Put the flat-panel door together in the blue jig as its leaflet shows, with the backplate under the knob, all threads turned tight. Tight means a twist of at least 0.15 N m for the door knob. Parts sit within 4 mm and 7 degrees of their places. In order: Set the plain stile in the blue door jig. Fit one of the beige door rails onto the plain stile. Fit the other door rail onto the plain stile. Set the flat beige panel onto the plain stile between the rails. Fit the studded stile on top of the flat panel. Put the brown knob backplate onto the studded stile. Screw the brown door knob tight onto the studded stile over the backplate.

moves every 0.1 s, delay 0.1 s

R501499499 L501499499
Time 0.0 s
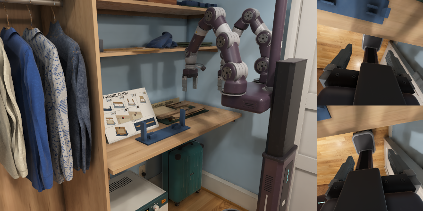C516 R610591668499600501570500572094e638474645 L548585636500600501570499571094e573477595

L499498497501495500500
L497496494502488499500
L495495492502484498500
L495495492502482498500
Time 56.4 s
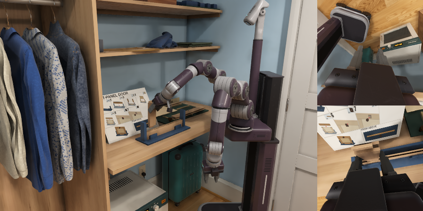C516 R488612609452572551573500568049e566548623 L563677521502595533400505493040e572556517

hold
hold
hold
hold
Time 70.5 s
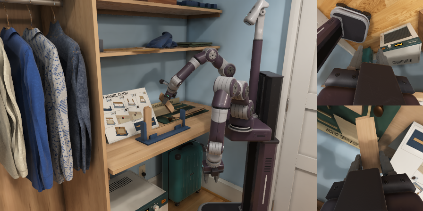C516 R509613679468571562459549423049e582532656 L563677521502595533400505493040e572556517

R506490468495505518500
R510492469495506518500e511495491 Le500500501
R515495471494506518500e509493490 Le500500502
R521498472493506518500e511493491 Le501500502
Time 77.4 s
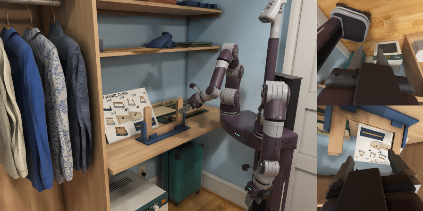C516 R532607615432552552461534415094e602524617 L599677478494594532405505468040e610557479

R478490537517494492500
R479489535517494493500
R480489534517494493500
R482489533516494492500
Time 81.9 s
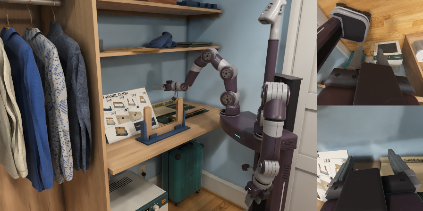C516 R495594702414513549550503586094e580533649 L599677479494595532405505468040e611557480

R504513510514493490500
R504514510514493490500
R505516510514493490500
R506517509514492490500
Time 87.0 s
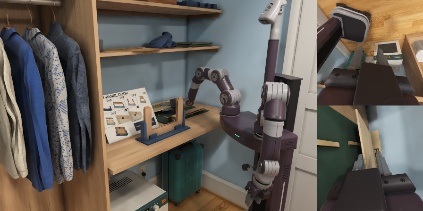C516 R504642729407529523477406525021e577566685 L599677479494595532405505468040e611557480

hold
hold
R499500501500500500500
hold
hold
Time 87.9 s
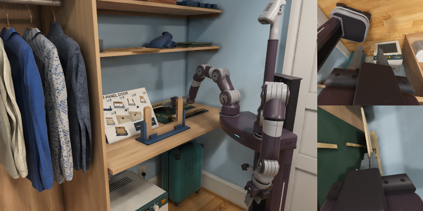C516 R506636727408530524477406527006e579562683 L599677479494595532405505468040e611557480

R522453505492507505500
R522451507491508506500
R521449505490508507500
R519447502490507508500
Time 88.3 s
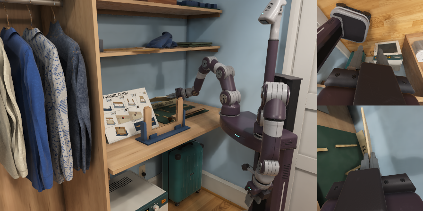C516 R515617729409527531487409540006e586548676 L599677479494595532405505468040e611557480

R515446496491504508500
R511446491492502507500
R508447484491499507500
R505449478491497506500
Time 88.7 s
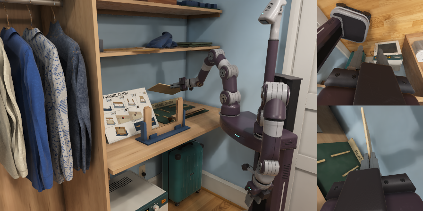C516 R521595726408522533498415553006e594535665 L599677479494595532405505468040e611557480

R501452473492495505500
R497455468492493504500
R494459462492491502500
R493463457492489499500
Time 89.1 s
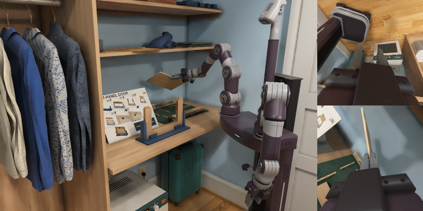C516 R521576714405520523499423563006e600525652 L599677479494595532405505468040e611557480

R492468454492488497500
R491472453492488496500
R490475451493488494500
R491478449493488492500
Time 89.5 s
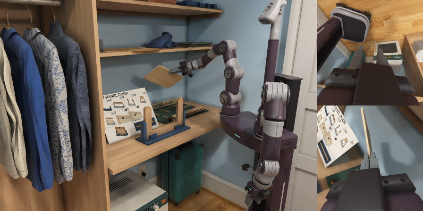C516 R517564695404527504484432571006e605520640 L599677479494595532405505468040e611557480

R491481448494488490500
R491484447494488489500
R490486448494488487500
R490488449495489486500
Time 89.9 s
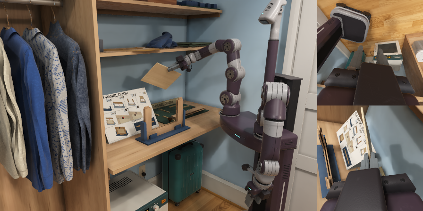C516 R513557673410542486462443573006e609518631 L599677478494595532405505468040e611557480

R489489451496491485500
R489490453496492484500
R488493456496494484500
R488495460496496483500
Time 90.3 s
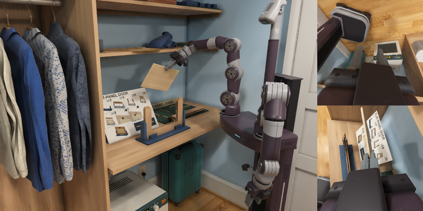C516 R508553652425561472441459570006e609517630 L599677478494595532405505468040e611557480

R489498464496498483500
R491502469496500483500
R494505474497501483500
R497507478497501482500
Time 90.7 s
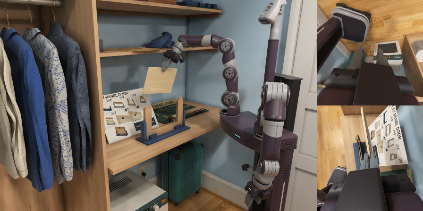C516 R503554638444577468432480571006e601517632 L599677478494595532405505468040e611557480

R501509481498501482500
R504510484498501484500
R505507490498500490500
hold
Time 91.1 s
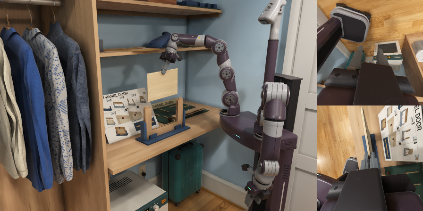C516 R503558630464587467431499572006e591519633 L599677478494595532405505468040e611557480

R502499501500500500500
hold
hold
R502501497
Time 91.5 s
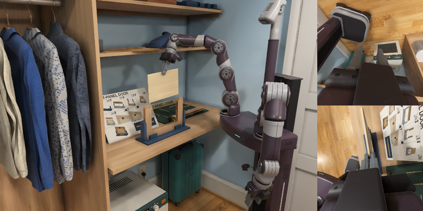C516 R504559629465588466431500572006e590519633 L599677478494595532405505468040e611557480

R504504495501499500500
R505506496
R503507499
R502507501
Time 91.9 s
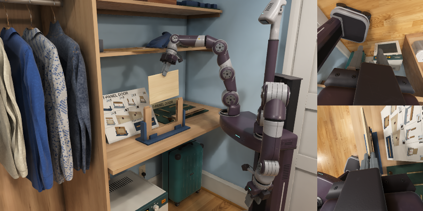C516 R505561627465588467430500572006e591519633 L599677478494595532405505468040e611557480

R501507501
R499504499
R497501497
R499501499499500501500
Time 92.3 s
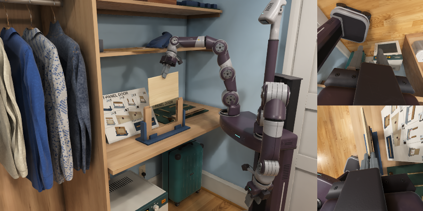C516 R504564627466588467430500572006e591519632 L599677478494595532405505468040e611557480

R501501501
R503501503498500502500
R504501503498500502500
R504502504498500502500
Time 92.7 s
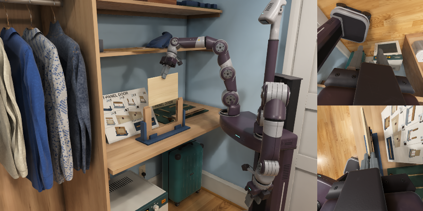C516 R504564627464586465430500572006e592519632 L599677478494595532405505468040e611557480

R504502503
R503500503
R503500503
hold
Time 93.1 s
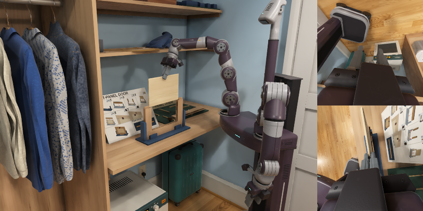C516 R505565628463585464430500572006e593519633 L599677478494595532405505468040e611557480

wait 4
R502499502
hold
hold
hold
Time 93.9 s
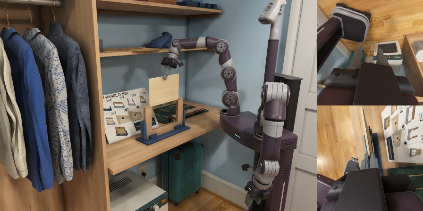C516 R505566628463585464430500572006e594519633 L599677478494595532405505468040e611557480

R502499501499500501500
R502499502
R502501502
R501502501
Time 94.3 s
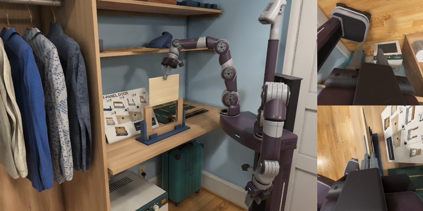C516 R506566629462585463430500572006e594518633 L599677478494595532405505468040e611557480

R501503501
R501504501
hold
hold
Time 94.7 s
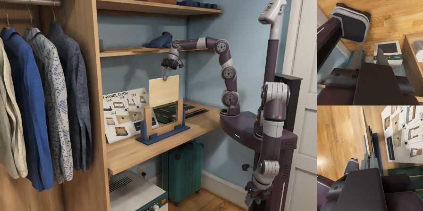C516 R506568629462585463430500572006e594518633 L599677478494595532405505468040e611557480

hold
R501507501
R501515501
R501518501
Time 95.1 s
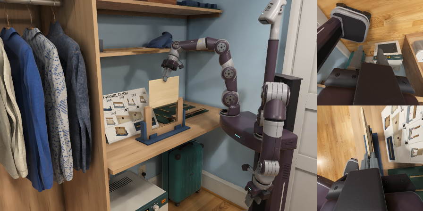C516 R506570629462585463430500572006e594519633 L599677478494595532405505468040e611557480

R501518501
R502526500
R502533500
R502538501
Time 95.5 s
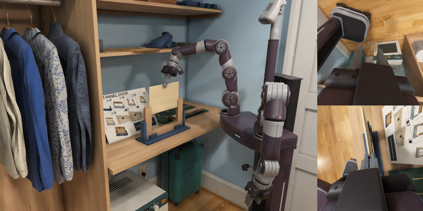C516 R506580629462585463430500572006e593519633 L599677478494595532405505468040e611557480

R501537501
R502537501
R502536501
R502529501
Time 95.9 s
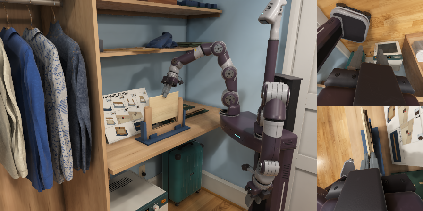C516 R505597629462585463430500572006e590521634 L599677478494595532405505468040e611557480

R502520501
R502513501
R502509501
R501506500
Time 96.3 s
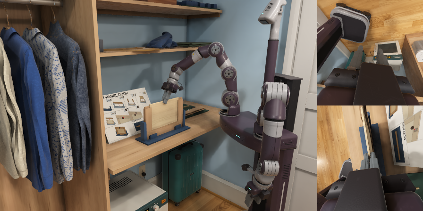C516 R506605629462585463430500572006e586522635 L599677478494595532405505468040e611557480

R501505500
hold
R502502501
hold
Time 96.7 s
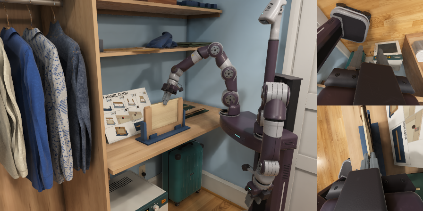C516 R506607628462585464430499572006e585523635 L599677478494594532405505468040e611557480

hold
R501499501500500500500
hold
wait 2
R501500501500500500525
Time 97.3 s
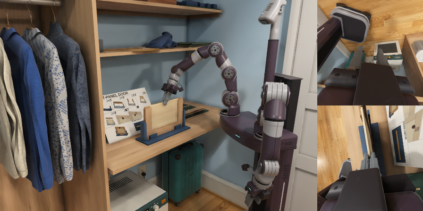C516 R506607628462585464430499572006e585523635 L599677478494595532405505468040e611557480

hold
hold
hold
hold
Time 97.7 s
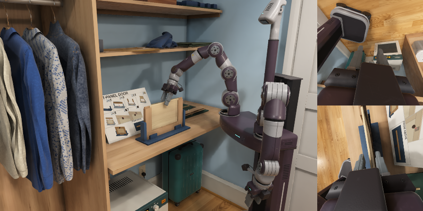C516 R506607629462585464430499572031e585523635 L599677478494595532405505468040e611557480

hold
hold
R507487507
R512477511499500500500
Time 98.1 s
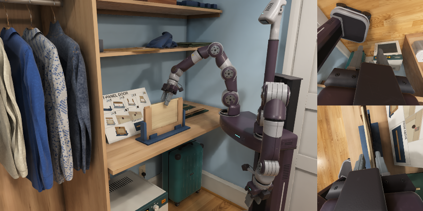C516 R506607629462585464430499572031e585523635 L599677478494595532405505468040e611557480

R510482509
R504493504e502495500
hold
hold
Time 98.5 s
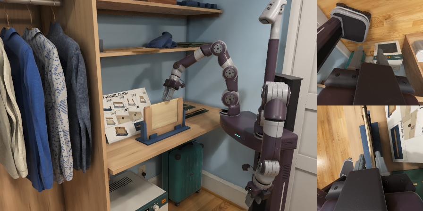C516 R509600632462585463430500572031e590521635 L599677478494594532405505468040e611557479

hold
R502495505500501501534
R503484514500502504500
R501479524501503509500
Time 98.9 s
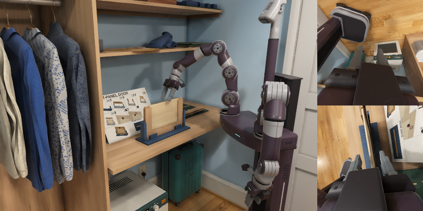C516 R509599633461584464431499572064e590520635 L599677478494595532405505468040e611557479

R494484531501505514500
R489492537502507516500
R489499544505508516500
R492505550508508515500
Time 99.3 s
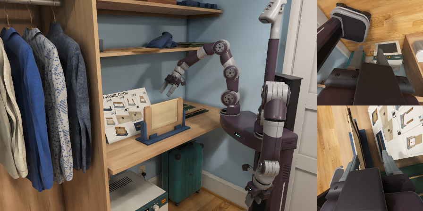C516 R506594646442576469438484577065e594519636 L599677478494594532405505468040e611557479

R497513554511509513500
R500520555513509510500
R503524554514509508500
R504525552514509506500
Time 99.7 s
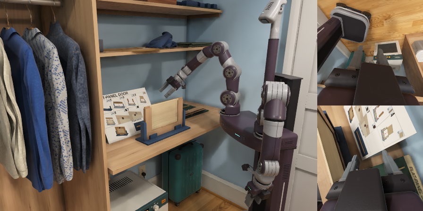C516 R504600668427567488452462579065e593522641 L599677478494595532405505468040e611557479

R503524552516510504500
R504523552517511502500
R508522550516512500500
R513522548516512497500
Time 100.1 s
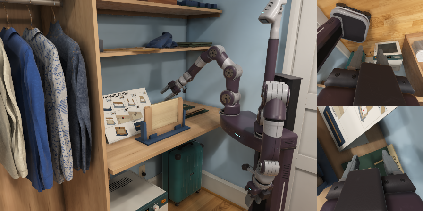C516 R506610690424563513465443574065e590528647 L599677479494595532405505468040e611557479

R517523545515512494500
R521525542514511491500
R525527538512510487500
R528528534509509484500
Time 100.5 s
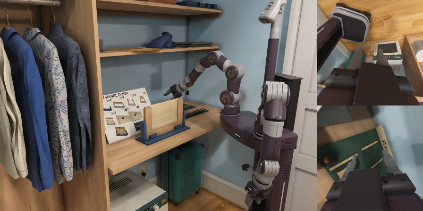C516 R513620709434565537470432566065e589537650 L599677479494595532405505468040e611557479

R530529528505507483500
R532529522501506482500
R534526517496504482500
R532521513493502483500
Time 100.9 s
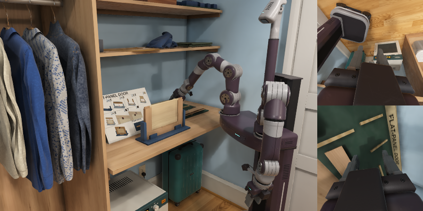C516 R526632720455577545459437566065e586541655 L599677479494595532405505468040e611557479

R525514509492501487500
R520508505493500491500
R521506504493500491500
R523502506492500490500e508505504 Le501501504
